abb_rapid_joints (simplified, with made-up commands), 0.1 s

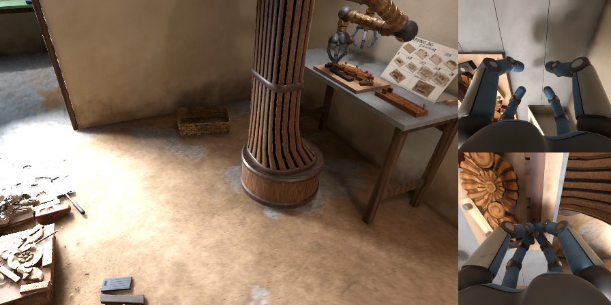R joints 21 56 -107 122 53 -95 -32, 369 76 110, -1 0 -100, -72 70 0, 11, tips 0 -14 179, 16 0 178, 0 16 179, -15 0 179. L joints 44 71 -99 95 70 -83 -80, 687 195 142, 0 0 -100, 70 71 0, 67, tips 0 43 179, 43 0 179, 0 -44 179, -44 0 179. Torso joints 464. Base. Camera -1058 -1568 808, 31 75 -58, 93 -37 1
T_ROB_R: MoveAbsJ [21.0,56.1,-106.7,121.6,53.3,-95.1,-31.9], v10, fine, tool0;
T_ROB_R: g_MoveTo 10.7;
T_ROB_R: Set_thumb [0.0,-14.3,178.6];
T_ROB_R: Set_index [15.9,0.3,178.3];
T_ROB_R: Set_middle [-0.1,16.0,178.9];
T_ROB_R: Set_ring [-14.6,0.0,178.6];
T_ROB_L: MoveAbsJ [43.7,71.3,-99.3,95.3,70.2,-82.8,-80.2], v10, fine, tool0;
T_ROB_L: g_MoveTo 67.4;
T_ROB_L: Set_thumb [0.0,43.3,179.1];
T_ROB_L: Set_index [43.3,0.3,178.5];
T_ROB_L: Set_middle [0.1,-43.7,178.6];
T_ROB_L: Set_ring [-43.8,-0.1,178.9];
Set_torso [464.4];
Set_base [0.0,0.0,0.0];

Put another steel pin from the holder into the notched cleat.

T_ROB_R: MoveAbsJ [21.4,56.0,-107.2,121.6,52.6,-94.4,-32.1], v40, fine, tool0;
T_ROB_R: g_MoveTo 0.0;
T_ROB_R: Set_thumb [0.0,-7.9,176.0];
T_ROB_R: Set_index [7.7,0.3,173.9];
T_ROB_R: Set_middle [-0.2,5.8,173.7];
T_ROB_R: Set_ring [-5.7,0.0,174.1];
T_ROB_L: Set_thumb [0.0,43.4,179.1];
T_ROB_L: Set_index [43.4,0.4,178.5];
T_ROB_L: Set_middle [0.1,-43.8,178.6];
T_ROB_L: Set_ring [-43.2,-0.3,178.8];
